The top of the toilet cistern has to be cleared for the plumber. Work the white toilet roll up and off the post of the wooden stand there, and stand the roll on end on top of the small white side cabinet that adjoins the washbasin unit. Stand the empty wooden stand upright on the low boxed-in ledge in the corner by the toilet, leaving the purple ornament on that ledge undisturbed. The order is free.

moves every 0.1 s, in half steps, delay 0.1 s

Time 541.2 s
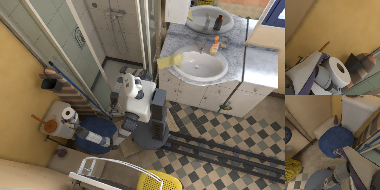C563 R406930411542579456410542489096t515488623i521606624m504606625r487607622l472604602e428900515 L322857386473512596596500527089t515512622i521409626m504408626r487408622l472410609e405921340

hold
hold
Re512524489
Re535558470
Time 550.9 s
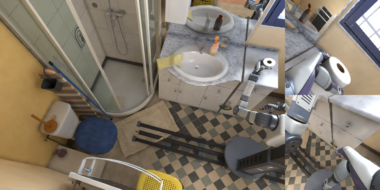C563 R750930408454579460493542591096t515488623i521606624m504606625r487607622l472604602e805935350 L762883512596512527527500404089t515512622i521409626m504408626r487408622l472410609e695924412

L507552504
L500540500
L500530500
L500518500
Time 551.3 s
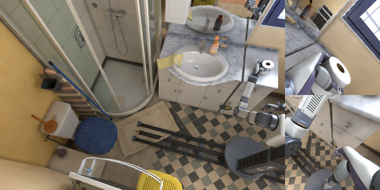C563 R750930408454579460493542591096t515488623i521606624m504606625r487607622l472604602e805935350 L763893513596512527527500404089t515512622i521409626m504408626r487408622l472410609e695926409

hold
hold
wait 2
L500504500
L500508500
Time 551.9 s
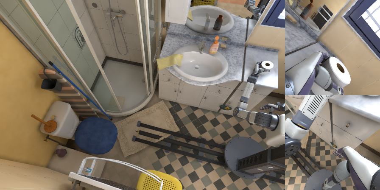C563 R750930408454579460493542591096t515488623i521606624m504606625r487607622l472604602e805935350 L763895513595512527527500404089t515512622i521409626m504408626r487408622l472410609e695926408

L500512500
L500512500
L500514500
L500514500
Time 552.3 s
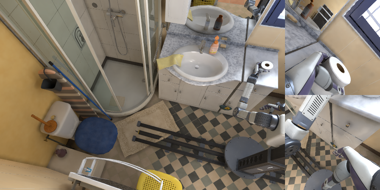C563 R750930408454579460493542591096t515488623i521606624m504606625r487607622l472604602e805935350 L763897513595512527527500404089t515512622i521409626m504408626r487408622l472410609e694927408

L500500500t498492501m499506499l500502501
hold
hold
hold
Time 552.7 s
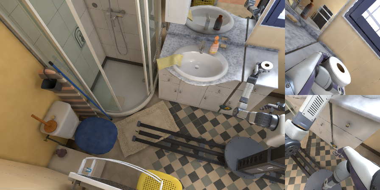C563 R750930408454579460493542591096t515488623i521606624m504606625r487607622l472604602e805935350 L763897513595512527527500404088t516512622i521409626m504408626r487407622l472410609e694927408

L500500500
hold
Lt498494501i500507500m500505500l501501500
Lt499498500i500503500m500502500r500501500l501500500
Lt500501500i500499500m500499500r500499500l500499500
Lt500503498i500497500m500497500r500497500l500497499
Lt500505497i500495500m500495500r500495500l500496499
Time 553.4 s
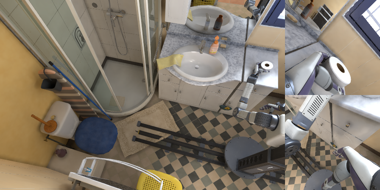C563 R750930408454579460493542591096t515488623i521606624m504606625r487607622l472604602e805935350 L763897513595512527527500404092t516514622i521407626m504407626r487407622l472410609e694927408

Lt499511494i500478494m500479496r500481496l498478488
Lt499520486i500475489m500472489r500473489l498470480
Lt498516489m500478490r500478490l499477484
Lt499507494i500489492m500489492
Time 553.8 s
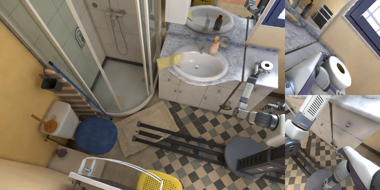C563 R750930408454579460493542591096t515488623i521606624m504606625r487607622l472604602e805935350 L763897513595512527527500404096t516528614i521385619m504383619r487384616l471386595e694927408

Lt501499501m500496497r500495497l500497497
L498500499
L485494494r500499499
L465490491
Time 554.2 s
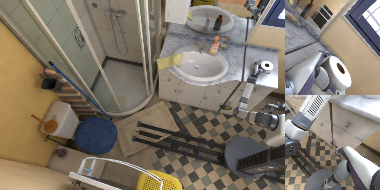C563 R750930408454579460493542591096t515488623i521606624m504606625r487607622l472604602e805935350 L763897513595512527527500404096t515530613i521377613m504377614r487376611l471380590e694927407

L445482485
L429480481
L415476479
L411476478
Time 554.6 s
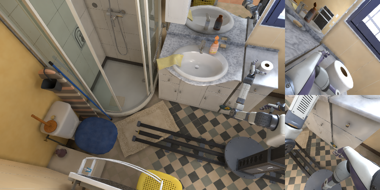C563 R750930408454579460493542591096t515488623i521606624m504606625r487607622l472604602e805935350 L752893510595512527528500404096t515529613i521377613m504376614r487376611l471380590e687927406

L416476482498494503500
L425480483493484507500
L424482484487476513500
L414482485483470515500
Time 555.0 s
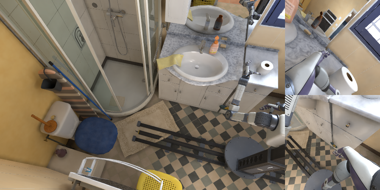C563 R750930408454579460493542591096t515488623i521606624m504606625r487607622l472604602e805935350 L736889507593516533534498406096t515529613i521377613m504376614r487376611l471380590e676926402

L402482487483468515500
L400482488483466515500
L400480488483466518500
L400480488483466518500
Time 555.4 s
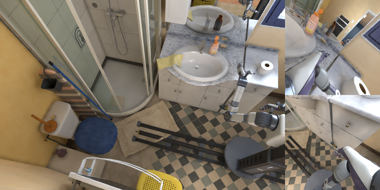C563 R750930408454579460493542591096t515488623i521606624m504606625r487607622l472604602e805935350 L717886504582530550554492416096t515529613i521377613m504376614r487376611l471380590e673926400

L398480487482466517500
L400480488482466517500e459474518
L401478489482468517500e455468520
L401480489482468517500e457466521
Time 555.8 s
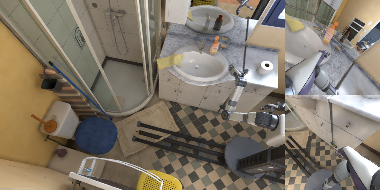C563 R750930408454579460493542591096t515488623i521606624m504606625r487607622l472604602e805935350 L696883502564545562573490432096t515529613i521377613m504376614r487376611l471380590e667923402

L401480489482466517500e461466522
L401480489482466517500e459464521
L403480490482466517500
L405484491482468517500
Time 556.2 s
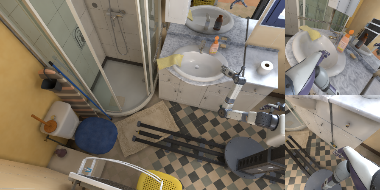C563 R750930408454579460493542591096t515488623i521606624m504606625r487607622l472604602e805935350 L676880500544559568587491451096t515529613i521377613m504376614r487376611l471380590e659916406

L412484491484470516500
L419484491485474514500
L432486493488476511500
L441488494489480509500e471470507
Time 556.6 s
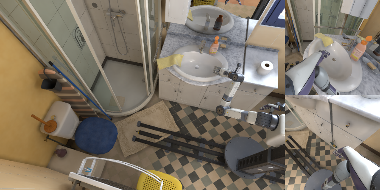C563 R750930408454579460493542591096t515488623i521606624m504606625r487607622l472604602e805935350 L658877498525569568595496470096t515529613i521377613m504376614r487376611l471380590e652909409

L450492495492482509500
L459492496493486507500
L474496499495492504500
hold
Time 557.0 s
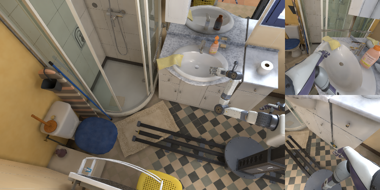C563 R750930408454579460493542591096t515488623i521606624m504606625r487607622l472604602e805935350 L648875497513574566598500481096t515529613i521377613m504376614r487376611l471380590e647903411

hold
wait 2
B499503502
B499507504
B500511506
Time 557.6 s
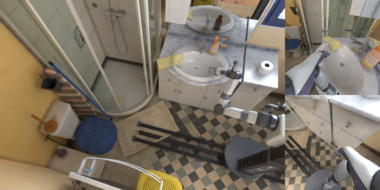C563 R750930408454579460492542591096t515488623i521606624m504606625r487607622l472604602e805935350 L647875497513574566598500481096t515529613i521377613m504376614r487376611l471380590e646903410

B500514508
B499517511
B499521513
B500525515
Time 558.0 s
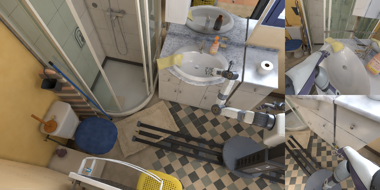C563 R742930410455579459490542590096t515488623i521606624m504606625r487607622l472604602e799935353 L638875497511574566599500484096t515529613i521377613m504376614r487376611l471380590e639903409

B500529517
B500532519
B501535521
B502539523
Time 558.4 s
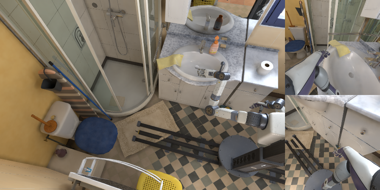C563 R727930413457579456486542590096t515488623i521606624m504606625r487607622l472604602e786935359 L618875495508574566599500489096t515529613i521377613m504376614r487376611l471380590e624903408

B502543525
B503546526
B505549528
B506553530
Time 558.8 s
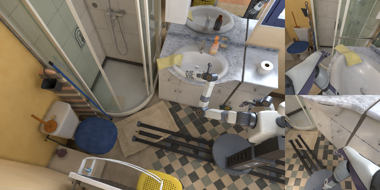C563 R704930418461579453479542589096t515488623i521606624m504606625r487607622l472604602e767935368 L590875491503574567600500496096t515529613i521377613m504376614r487376611l471380590e602903405

B507555531
B509558532
B511561534
B513563535
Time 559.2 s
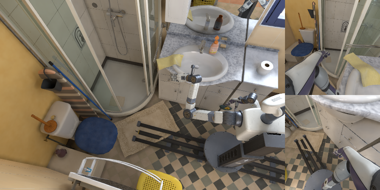C563 R674930423465579450471542586096t515488623i521606624m504606625r487607622l472604602e742935380 L554875486497574567600500505096t515529613i521377613m504376614r487376611l471380590e574903401

B515565536
B517566537
B520568538
B523569538
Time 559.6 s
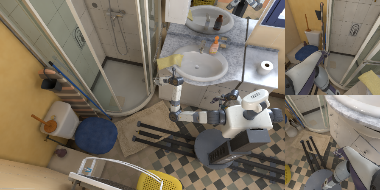C563 R639930429471579447462542583096t515488623i521606624m504606625r487607622l472604602e711935394 L513875479490574566599500516096t515529613i521377613m504376614r487376611l471380590e541903397

B525571539
B527571540
B529570540
B531569540
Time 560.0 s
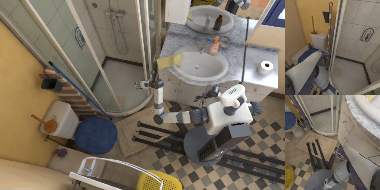C563 R600930436477579443453542578096t515488623i521606624m504606625r487607622l472604602e676935408 L469875470482574565596500527096t515529613i521377613m504376614r487376611l471380590e507903392

B534568540
B536568540
B538566539
B540564539
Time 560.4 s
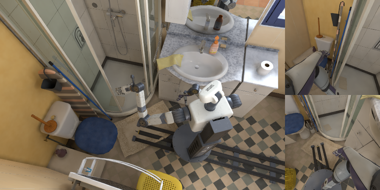C563 R556930441485579441443542571096t515488623i521606624m504606625r487607622l472604602e629935426 L421875457474574562592500540096t515529613i521377613m504376614r487376611l471380590e465903384

B540563539
B541561539
B543558539
B544555538
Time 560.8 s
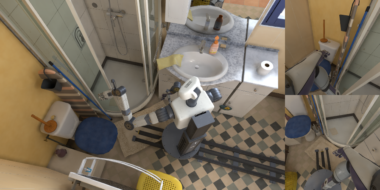C563 R523930445491579440436542564096t515488623i521606624m504606625r487607622l472604602e602935436 L387875447467574559587500549096t515529613i521377613m504376614r487376611l471380590e442903380

B544552536
B544550535
B543547534
B542544533
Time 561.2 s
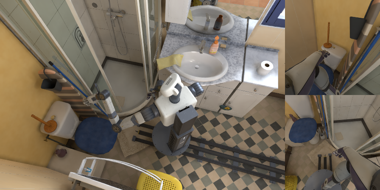C563 R488930448498579439429542557096t515488623i521606624m504606625r487607622l472604602e568935448 L353875435461574555581500558096t515529613i521377613m504376614r487376611l471380590e415903375

B541540532
B540536530
B539534529
B537531527
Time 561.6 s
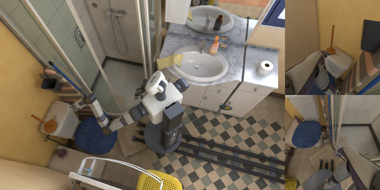C563 R459930450504579439424542550096t515488623i521606624m504606625r487607622l472604602e538935457 L325875424456574551575499566096t515529613i521377613m504376614r487376611l471380590e393903370

B535528525
B533526524
B530523522
B528520520
